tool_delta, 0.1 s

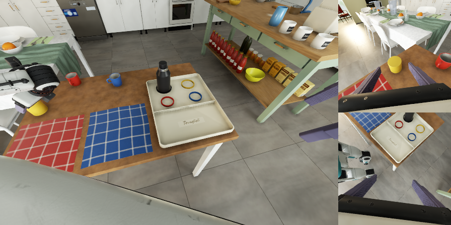R 352 254 188, -24 95 18, 61 0 79, 128. L -567 389 372, -76 61 22, 28 0 96, 100. Base. Head 14 52. Camera 480, 0 78 62, 100 0 0

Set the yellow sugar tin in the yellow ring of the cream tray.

R500500500500500500499 L500501537500500500500
